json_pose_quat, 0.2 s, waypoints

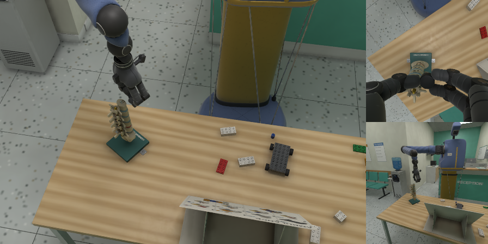R 530 -498 310, -1 2 -100, 67 74 1, 16, tips 0 -23 159, 15 17 160, -15 15 160. Base. Camera 1376 -249 1415, -56 -5 -83, -6 100 -1
{"arm": {"position": [0.530, -0.498, 0.310], "rotation": [0.006, -0.361, -0.933, -0.006], "gripper": 0.016, "thumb": [0.000, -0.023, 0.159], "index": [0.015, 0.017, 0.160], "middle": [-0.015, 0.015, 0.160]}, "base": [0.000, 0.000, 0.000]}

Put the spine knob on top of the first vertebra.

{"arm": {"position": [0.531, -0.535, 0.311], "rotation": [0.005, -0.340, -0.940, -0.003], "gripper": 0.002, "thumb": [0.000, -0.016, 0.156], "index": [0.015, 0.010, 0.157], "middle": [-0.015, 0.010, 0.158]}}
